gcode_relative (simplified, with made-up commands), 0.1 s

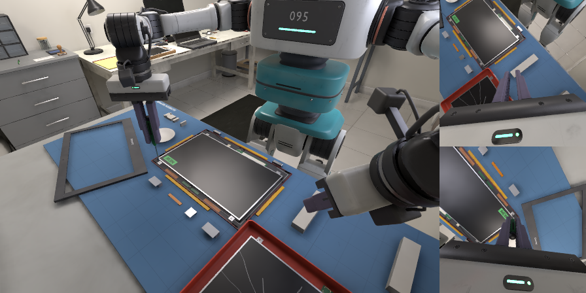R 516 -213 105, 0 0 -100, 59 -81 0, 13. L 493 212 119, -30 -40 -87, -80 60 0, 16. Base. Camera 793 226 443, -63 -48 -61, -59 80 -2

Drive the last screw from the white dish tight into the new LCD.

T1 G91 G1 X0.0 Y0.0 Z-4.0 A0.0 B0.0 C0.0 S0.0
